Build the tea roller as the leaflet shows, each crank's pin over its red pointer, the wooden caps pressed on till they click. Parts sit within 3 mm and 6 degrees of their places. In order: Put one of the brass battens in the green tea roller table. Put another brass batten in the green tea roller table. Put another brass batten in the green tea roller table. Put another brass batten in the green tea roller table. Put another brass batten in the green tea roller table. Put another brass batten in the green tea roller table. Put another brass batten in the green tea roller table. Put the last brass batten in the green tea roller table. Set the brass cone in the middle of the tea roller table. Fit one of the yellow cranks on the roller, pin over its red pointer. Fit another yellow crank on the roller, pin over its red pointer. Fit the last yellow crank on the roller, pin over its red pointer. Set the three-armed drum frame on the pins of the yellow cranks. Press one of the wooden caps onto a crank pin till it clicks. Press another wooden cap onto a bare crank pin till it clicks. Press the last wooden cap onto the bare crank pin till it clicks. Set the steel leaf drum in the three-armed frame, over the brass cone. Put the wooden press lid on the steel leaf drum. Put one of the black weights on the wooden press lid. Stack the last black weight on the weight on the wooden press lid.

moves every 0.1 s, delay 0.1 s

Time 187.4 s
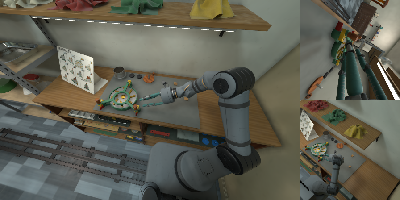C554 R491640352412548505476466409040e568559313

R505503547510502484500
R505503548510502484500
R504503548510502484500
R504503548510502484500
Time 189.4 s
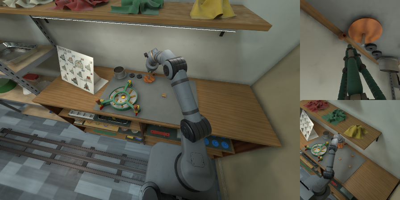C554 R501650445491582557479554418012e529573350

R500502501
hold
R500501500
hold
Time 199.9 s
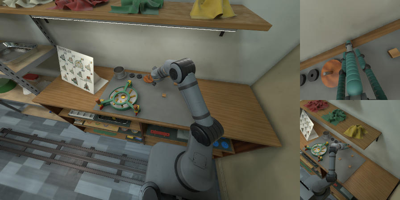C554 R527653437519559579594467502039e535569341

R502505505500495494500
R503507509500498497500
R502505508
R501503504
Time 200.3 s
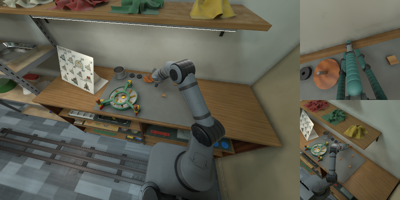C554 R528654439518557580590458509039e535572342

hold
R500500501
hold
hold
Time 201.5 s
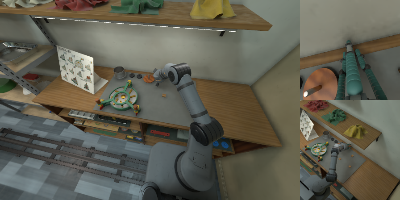C554 R530663449516558580590458512039e536581350

hold
hold
hold
R500501501500500500478
hold
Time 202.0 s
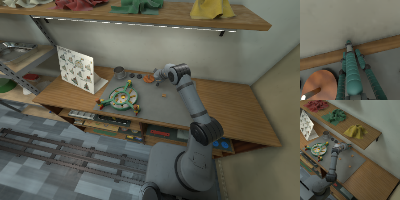C554 R530663450516558580590458512039e536582350

hold
R500500500
hold
hold
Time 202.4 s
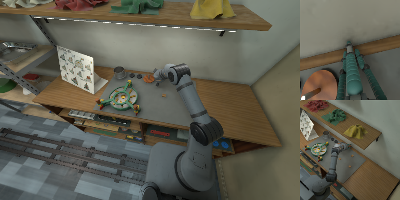C554 R530664450516558580590458512033e536582350

hold
hold
R500494499
R500488497
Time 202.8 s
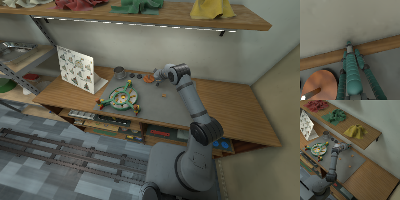C554 R530664450516558580590458512032e536582350

R500491497
hold
hold
hold
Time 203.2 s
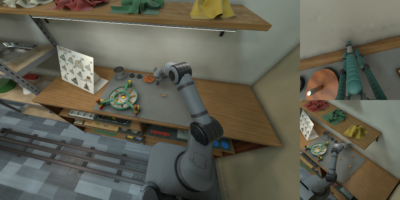C554 R530660450516558580590458512032e536579349

hold
R499493497
R498486493
R496482483
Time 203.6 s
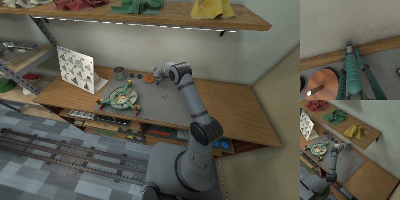C554 R530659449516557580590458512032e536578348

R494484473501500500500
R492489462502501500500
R491495456
R491499460501502499500
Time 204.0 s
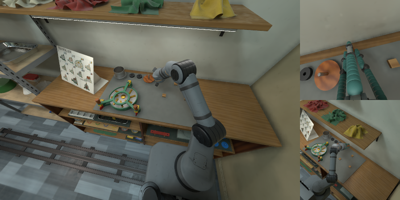C554 R527653438516556581590458511032e536571340

R493503468501501499500
R495508480501501500500
R498511490
R500510496
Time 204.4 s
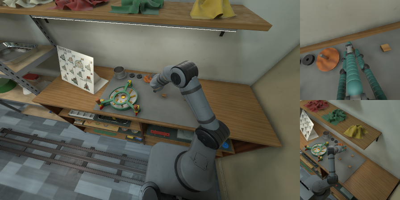C554 R524653424517554582590458509032e534568333

R500506499
hold
hold
hold
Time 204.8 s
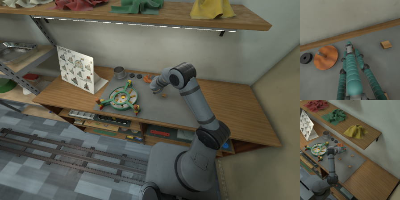C554 R524656423517555582590458509032e533570333

R500502500498500500500
R500504501496500499500
R500504501496500500500
R501504501
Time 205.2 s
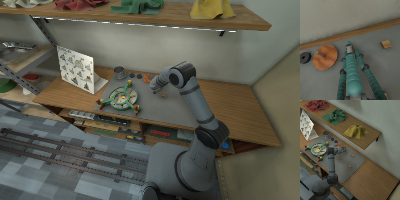C554 R524657423518557580590458510032e533569334

R501504500499500500500
R500504500
R499505500
R500505500
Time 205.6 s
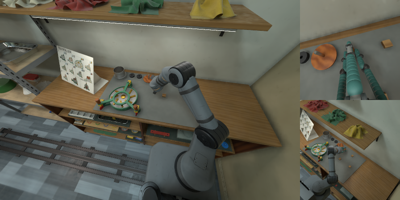C554 R525659423518559579590458511032e533570335

R501503500
R500502500
hold
R500501500
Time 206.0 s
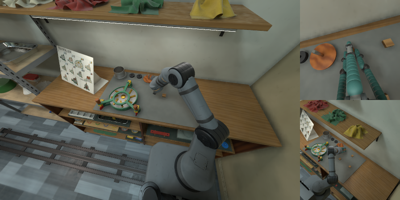C554 R525660424518559579590458511032e533571335

hold
hold
R500501500500500500512
hold
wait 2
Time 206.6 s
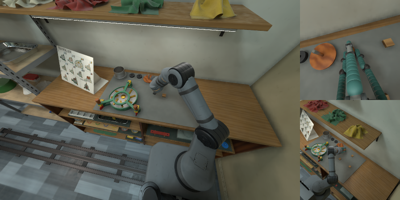C554 R525661423518559579590458511039e533571335

hold
hold
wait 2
R499496494
R497490486
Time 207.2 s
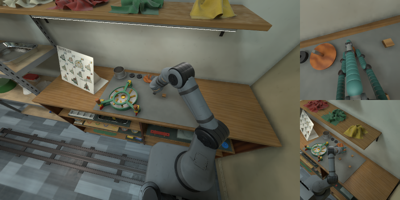C554 R525661424518558579590458511043e533571335

R495483477500501501500
R495480473500503502500
R497485482499508505500
R499492494498513508497
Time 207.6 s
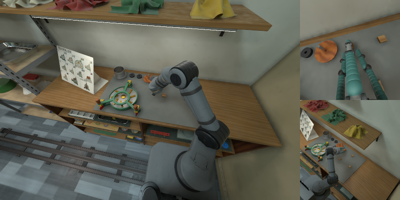C554 R523654415518559579591459509044e533564328

R501497501497516509500
R501499503497516509500
R502498503498515510500
R502499503499515510500
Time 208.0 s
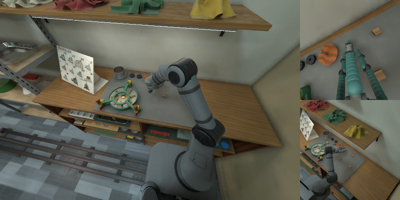C554 R523652414526564572595471490041e530562329

R502499503498516510500
R501499503498515510500
R502498503498515509500
R503498502498515509500
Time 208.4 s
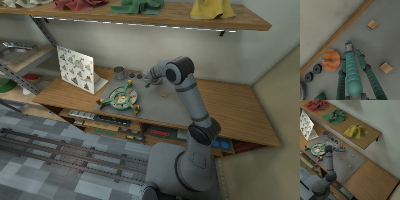C554 R524651415532570563594486469041e528562332

R501499503498515510500
R501499503498515510500
R501499503498515510500
R501499502498515510500
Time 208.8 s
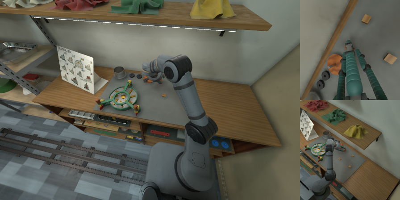C554 R525650417535577553585497448041e527563335

R501499502498515510500
R501498503498515510500
R501498503498516509500
R500499503498515509500
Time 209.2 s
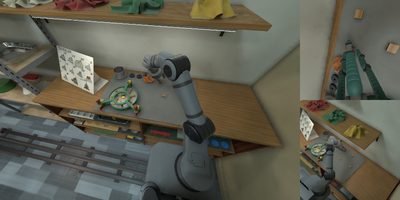C554 R525650418534584542570507429041e527564339

R500499503499515510500
R501498503499515510500
R501498503498515510500
R500498503498515510500
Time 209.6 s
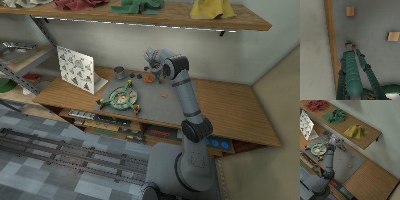C554 R525649419530590533551514415041e528567344

R501499503498515510500
R501499503498515510500
R501498504498515510500
R500498504498515510500
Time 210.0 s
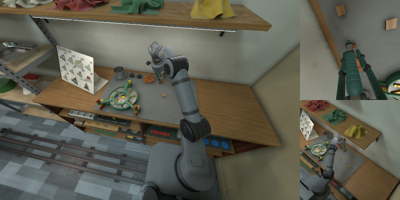C554 R526648420522595523527517405041e529570348

R499498503498515510500
R500498503499515510500
R500498504499515510500
R501498504498515509500
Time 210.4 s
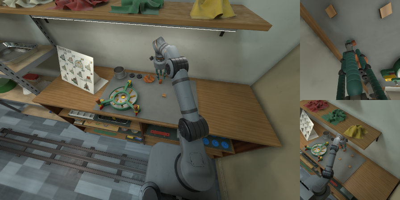C554 R526647422512598517502517401041e532573352

R500499503498513508500
R500501502499510506500
R500505503499506504500
R501511503500503502500
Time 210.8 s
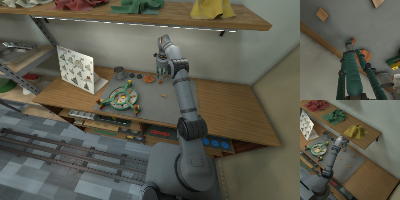C554 R526647423503599513481513403041e535577356

R500511502500501501500
R501505501
R500501500
hold
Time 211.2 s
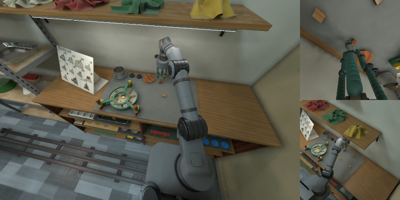C554 R526651424501599512477512403041e536579357

hold
hold
R500505501
R500512502
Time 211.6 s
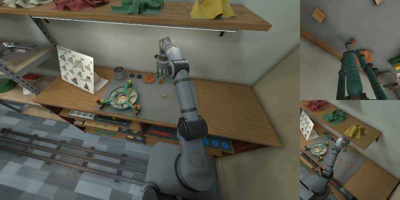C554 R526651424501599512478512403041e536579357

R500519502
R501522503
R501519503
R500514502
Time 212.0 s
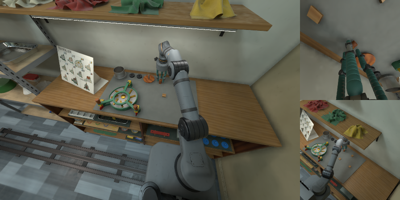C554 R526658425502599512478512403041e536581358

R500508501
R500503501
R500501501
hold
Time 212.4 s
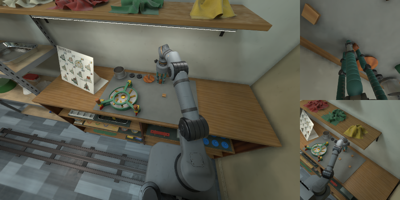C554 R526662425501599512478512403041e536583358

R500500500500500500477
hold
hold
hold
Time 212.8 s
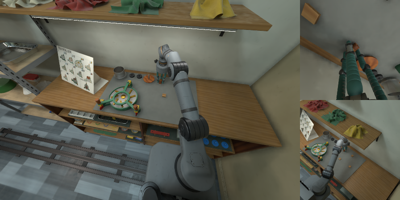C554 R526662425501599512478512403034e536583359

hold
hold
hold
hold
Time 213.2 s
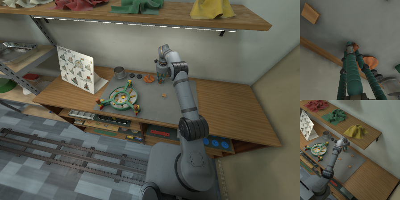C554 R526662425501599512478512403029e536583359

hold
hold
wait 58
R500493499
R501484497
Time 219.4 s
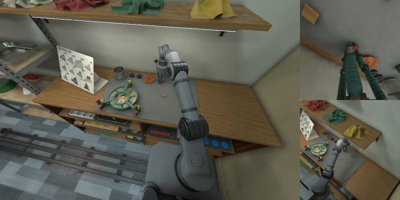C554 R526662425501599512478512403029e536583358

R504474493
R507468489
R510464487
R512464486
